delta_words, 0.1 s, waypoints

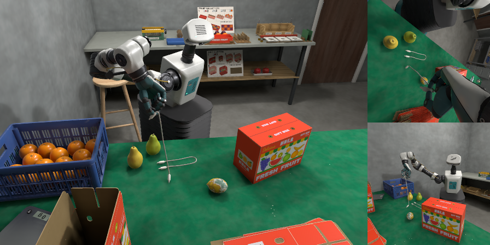R -101 465 754, 24 73 -64, 42 52 74, 0, tips 16 36 106, 18 58 108, 6 45 64, -10 43 57, -22 42 52. Base. Camera 781, 0 55 84, 100 0 0

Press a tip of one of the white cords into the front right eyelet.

R left 2 up 38 away 3 tipaway 0 close 1t501503498i501496498m500500499r500500500l500500499 B500500500
